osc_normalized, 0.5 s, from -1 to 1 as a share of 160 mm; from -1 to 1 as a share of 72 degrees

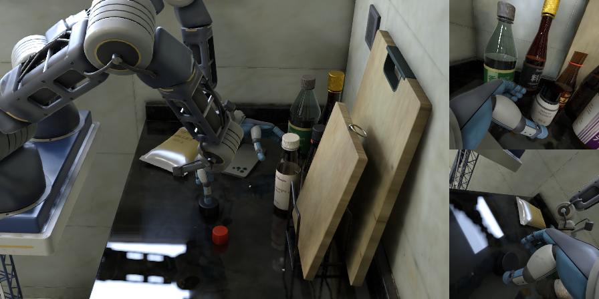R 581 -3 63, 0 0 -100, -26 97 0, 62, tips 12 2 104, 18 77 106, 3 77 105, -10 77 102. L 749 163 61, 47 -75 -47, -85 -53 0, 72, tips 13 3 105, 18 -81 105, 3 -81 105, -10 -82 102. Camera 654 -1010 807, -2 84 -54, 100 3 1

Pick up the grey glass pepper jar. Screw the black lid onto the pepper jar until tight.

[0.029, 0.010, -0.114, 0.000, 0.000, 0.000, -0.54, 0.000, 0.000, 0.000, 0.000, 0.000, 0.000, 0.000, 0.000, 0.000, 0.000, 0.000, 0.000, 0.101, -0.117, -0.058, 0.000, 0.000, 0.000, -0.77, 0.000, 0.000, 0.000, 0.000, 0.000, 0.000, 0.000, 0.000, 0.000, 0.000, 0.000, 0.000]
